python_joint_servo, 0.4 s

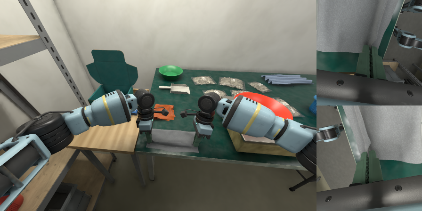R joints 103 29 -83 83 93 -94 -36, 506 -143 30, -31 9 -95, 95 0 -31, 2. L joints 100 20 -78 79 88 -95 -31, 509 75 29, -29 -10 -95, -96 -1 29, 2. Torso joints 359. Base. Head 5 42. Camera 215 7 516, 74 6 -67, 9 -100 0
right.servo_j([1.795, 0.514, -1.440, 1.455, 1.616, -1.633, -0.623])
right.gripper.move(0.002)
left.servo_j([1.752, 0.349, -1.370, 1.378, 1.536, -1.651, -0.538])
left.gripper.move(0.002)
torso.move(0.359)
base.move(0.000, 0.000, 0.000)
head.move(0.086, 0.734)

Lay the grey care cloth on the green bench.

right.servo_j([1.781, 0.583, -1.473, 1.643, 1.431, -1.500, -0.522])
right.gripper.move(0.000)
left.servo_j([1.741, 0.409, -1.415, 1.556, 1.363, -1.535, -0.441])
left.gripper.move(0.000)
